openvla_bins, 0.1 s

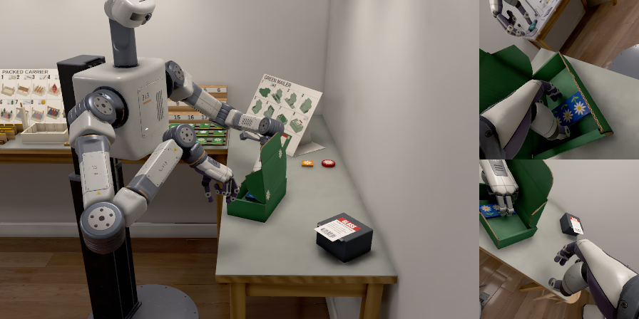R -58 113 1338, 0 91 41, 100 -2 2, 36, tips 15 21 124, 24 72 125, 6 72 125, -10 40 66, -22 39 60. L 81 108 1627, 9 92 37, 35 -38 86, 64, tips 15 -8 124, 24 -86 125, 7 -86 126, -10 -40 66, -22 -39 60. Base. Camera 1594, 0 -91 -40

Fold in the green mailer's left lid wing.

128 128 128 128 128 128 96 128 128 128 128 128 128 128 128 128 128 128 128 128 128 128 125 118 125 126 130 123 167 128 128 128 128 128 128 128 128 128 128 128 128 128 128 128 128 128 128
